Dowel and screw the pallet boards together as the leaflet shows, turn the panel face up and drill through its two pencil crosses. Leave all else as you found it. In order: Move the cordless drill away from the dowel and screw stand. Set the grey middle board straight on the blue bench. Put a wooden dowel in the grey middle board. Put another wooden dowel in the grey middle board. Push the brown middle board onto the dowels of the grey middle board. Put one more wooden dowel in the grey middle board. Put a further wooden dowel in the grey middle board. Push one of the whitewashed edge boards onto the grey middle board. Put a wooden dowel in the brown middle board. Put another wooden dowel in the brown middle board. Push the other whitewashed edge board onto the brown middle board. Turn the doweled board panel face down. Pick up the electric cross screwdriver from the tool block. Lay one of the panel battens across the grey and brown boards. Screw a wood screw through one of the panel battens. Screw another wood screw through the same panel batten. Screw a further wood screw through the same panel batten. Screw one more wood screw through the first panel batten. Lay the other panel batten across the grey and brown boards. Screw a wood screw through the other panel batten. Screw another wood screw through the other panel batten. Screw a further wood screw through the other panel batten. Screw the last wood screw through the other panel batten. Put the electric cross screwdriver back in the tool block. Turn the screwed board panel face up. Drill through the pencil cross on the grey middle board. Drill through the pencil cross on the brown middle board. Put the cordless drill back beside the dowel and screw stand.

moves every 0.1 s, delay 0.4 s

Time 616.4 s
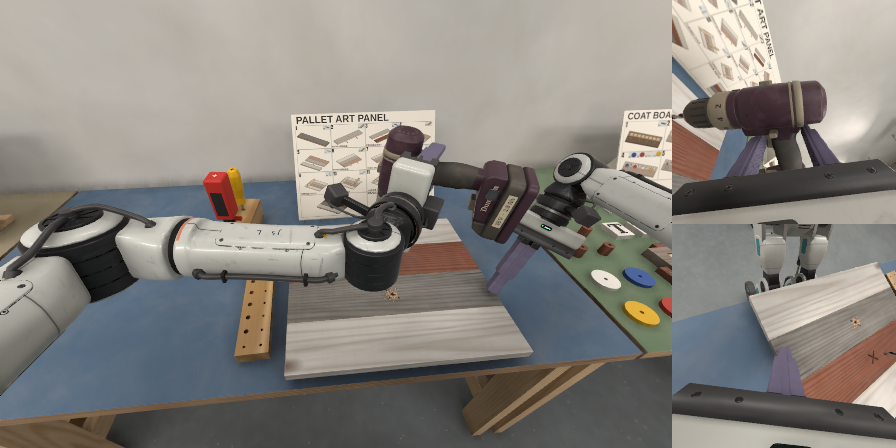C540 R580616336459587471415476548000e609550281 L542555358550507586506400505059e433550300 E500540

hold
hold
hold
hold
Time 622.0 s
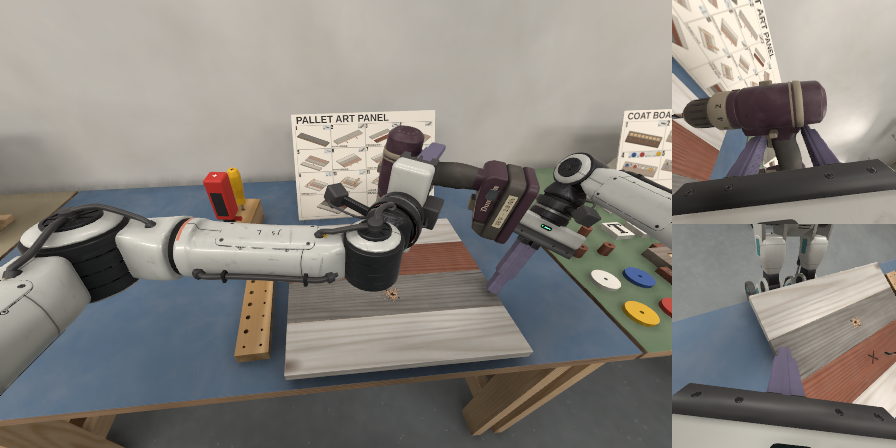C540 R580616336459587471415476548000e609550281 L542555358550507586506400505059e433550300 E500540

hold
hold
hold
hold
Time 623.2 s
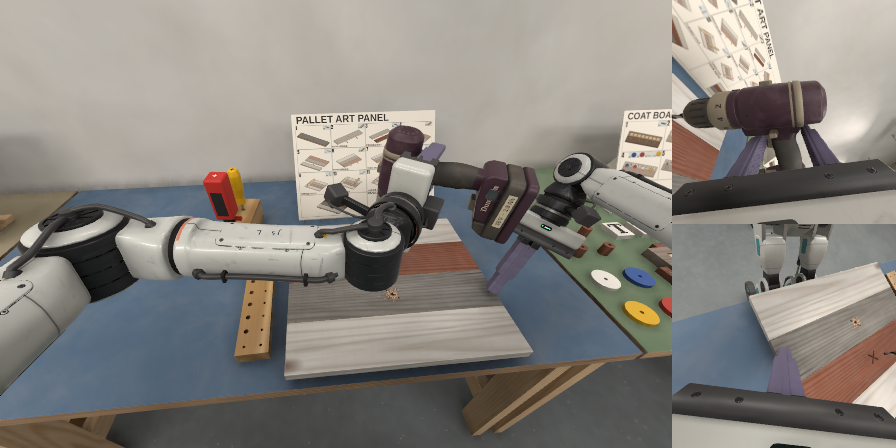C540 R580616336459587471415476548000e609550281 L542555358550507586506400505059e433550300 E500540

hold
hold
hold
hold
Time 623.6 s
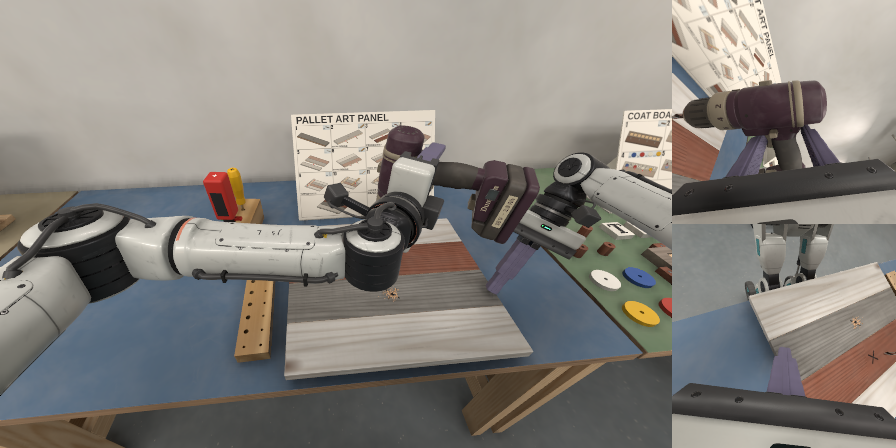C540 R580616336459587471415476548000e609550281 L542555358550507586506400505059e433550300 E500540

hold
hold
hold
hold
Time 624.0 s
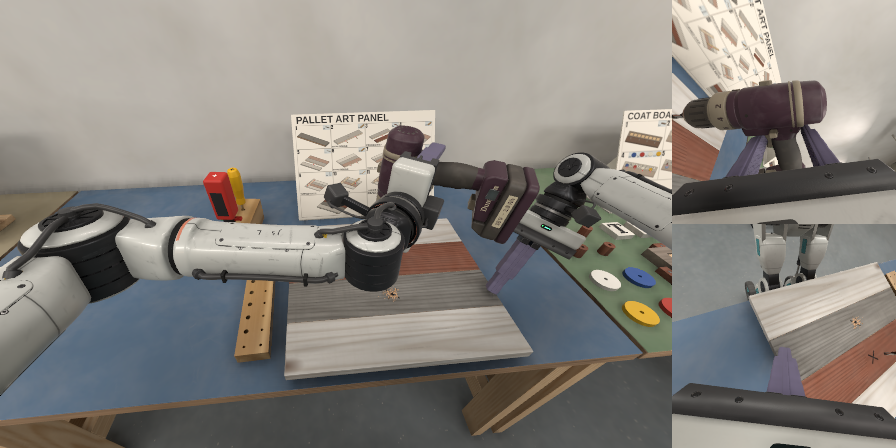C540 R580616336459587471415476548000e609550281 L542555358550507586506400505059e433550300 E500540

hold
hold
hold
hold
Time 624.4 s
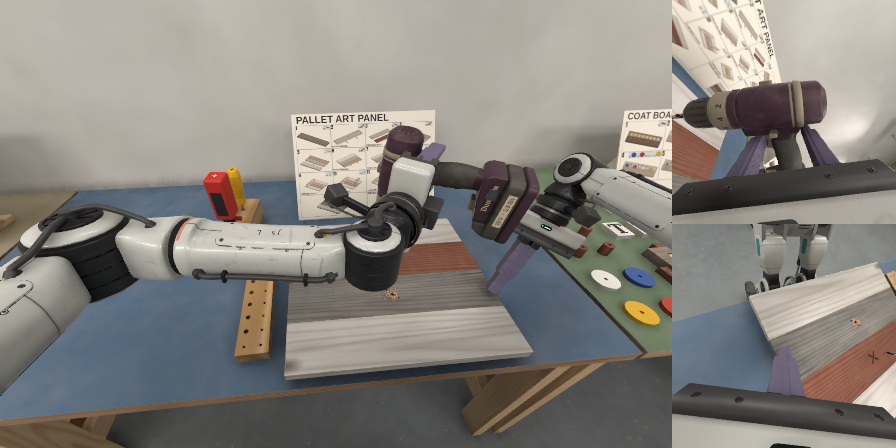C540 R580616336459587471415476548000e609550281 L542555358550507586506400505059e433550300 E500540

hold
hold
hold
hold
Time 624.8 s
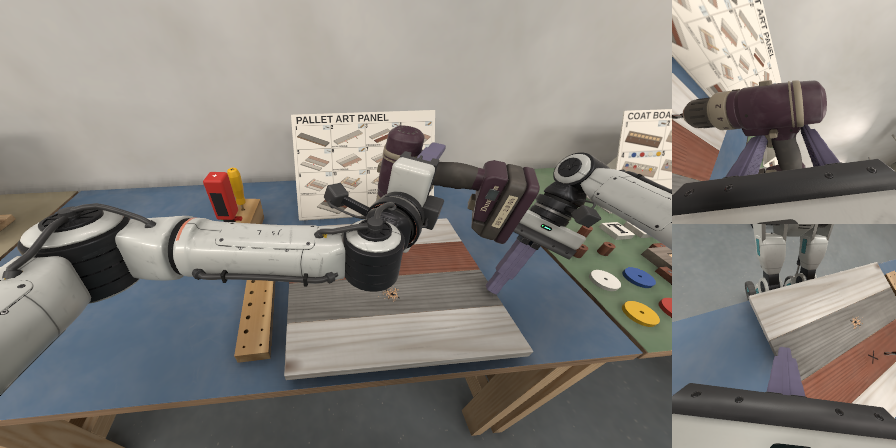C540 R580616336459587471415476548000e609550281 L542555358550507586506400505059e433550300 E500540

hold
hold
hold
hold
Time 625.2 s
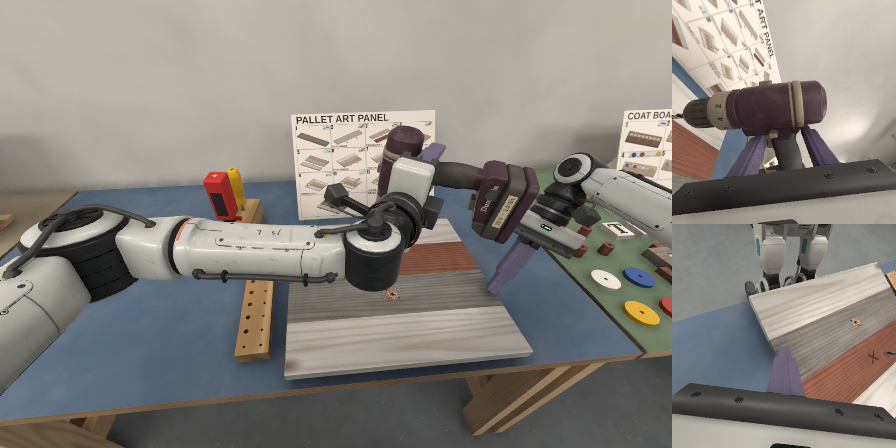C540 R580616336459587471415476548000e609550281 L542555358550507586506400505059e433550300 E500540

hold
hold
hold
hold
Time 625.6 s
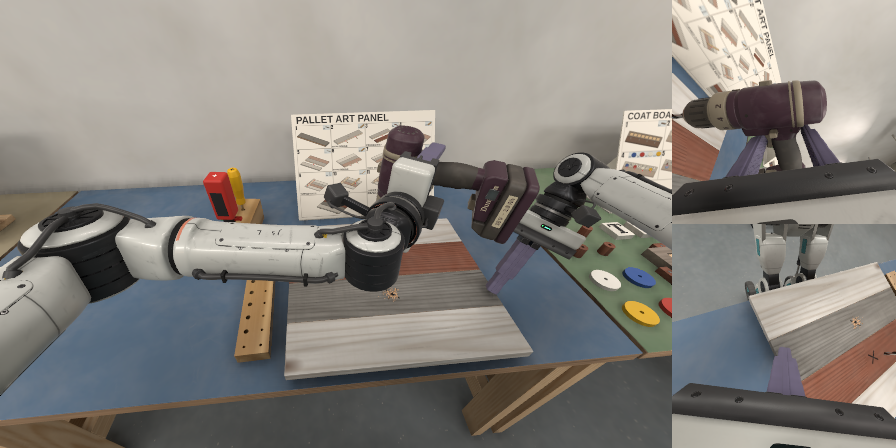C540 R580616336459587471415476548000e609550281 L542555358550507586506400505059e433550300 E500540

hold
hold
hold
hold
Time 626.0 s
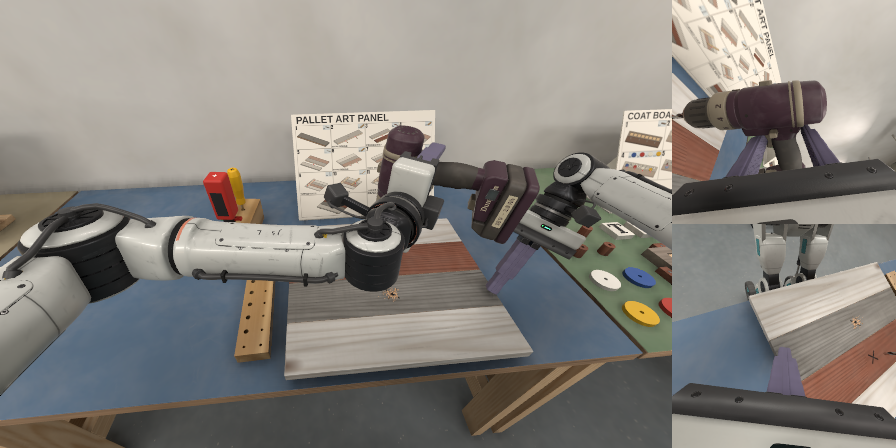C540 R580616336459587471415476548000e609550281 L542555358550507586506400505059e433550300 E500540

hold
hold
hold
hold
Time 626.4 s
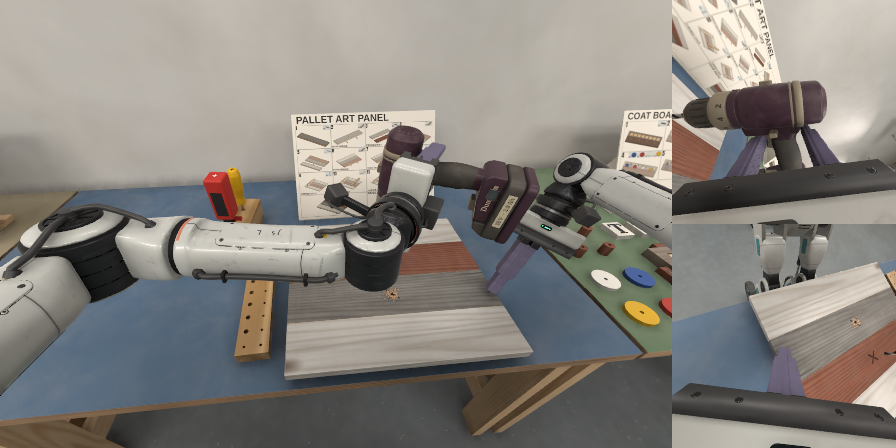C540 R580616336459587471415476548000e609550281 L542555358550507586506400505059e433550300 E500540

hold
hold
hold
hold
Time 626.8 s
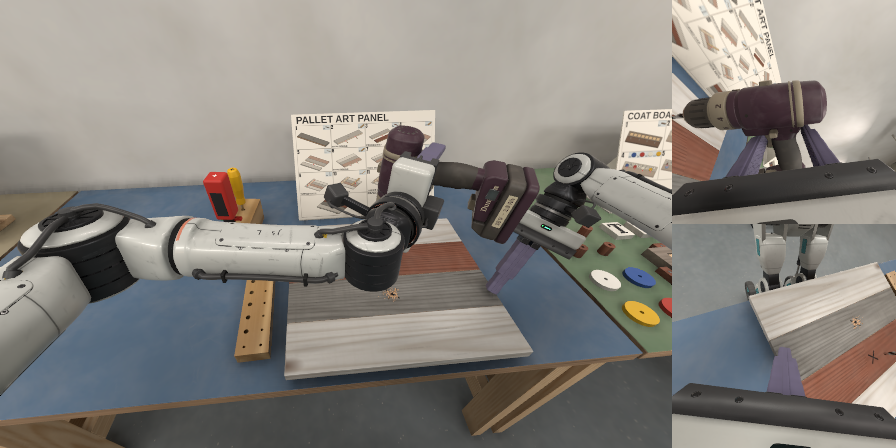C540 R580616336459587471415476548000e609550281 L542555358550507586506400505059e433550300 E500540

hold
hold
hold
hold
